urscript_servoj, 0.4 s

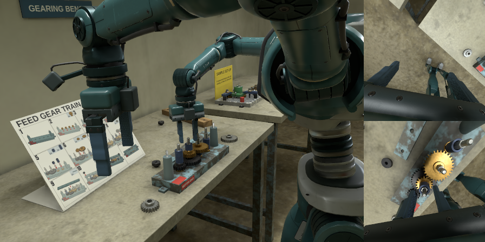R joints 94 35 -107 110 -92 75 -49, 407 -115 125, -1 1 -100, -83 -56 0, 39. L joints -11 118 14 114 -65 80 -141, 370 381 290, 0 0 -100, 20 -98 0, 110. Torso joints 485. Base. Camera 97 792 492, 32 -90 -30, -94 -32 -6
servoj([1.6342, 0.6129, -1.8660, 1.9245, -1.6019, 1.3044, -0.8626]) # right
rq_move(165) # right
servoj([-0.1972, 2.0522, 0.2365, 1.9820, -1.1289, 1.4025, -2.4665]) # left
rq_move(0) # left
set_torso([0.485])
set_base([0.000, 0.000, 0.0000])

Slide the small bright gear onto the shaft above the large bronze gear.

servoj([1.6968, 0.4749, -1.7811, 1.8378, -1.4927, 1.3876, -0.8610]) # right
rq_move(154) # right
servoj([-0.2018, 2.0522, 0.2359, 1.9843, -1.1328, 1.3967, -2.4648]) # left
set_torso([0.486])
